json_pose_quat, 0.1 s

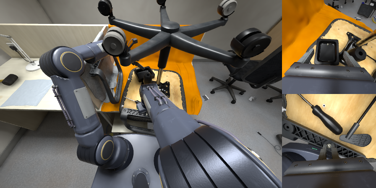R 283 12 108, -1 0 -100, 50 -87 0, 14. L 622 105 212, 32 -57 -76, -88 -48 0, 100. Base. Head 9 54. Camera 43 12 649, 57 9 -81, 15 -99 0
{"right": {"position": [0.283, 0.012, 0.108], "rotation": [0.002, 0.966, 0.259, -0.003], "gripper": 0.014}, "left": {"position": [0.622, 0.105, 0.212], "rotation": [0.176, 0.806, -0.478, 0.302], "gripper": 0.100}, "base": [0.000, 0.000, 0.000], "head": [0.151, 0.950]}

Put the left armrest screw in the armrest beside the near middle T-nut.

{"right": {"position": [0.285, 0.014, 0.106], "rotation": [0.001, 1.000, 0.015, 0.000], "gripper": 0.000}, "left": {"position": [0.622, 0.105, 0.213]}, "head": [0.149, 0.951]}
